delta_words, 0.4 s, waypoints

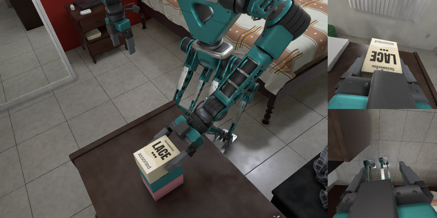R -220 538 868, 0 100 0, -72 0 69, 94. L -65 594 365, -79 34 -50, -53 0 85, 84. Camera 749, -7 73 68, 100 10 0

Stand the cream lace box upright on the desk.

R down 1 near 1 L right 1 up 1 tipaway 0 close 1
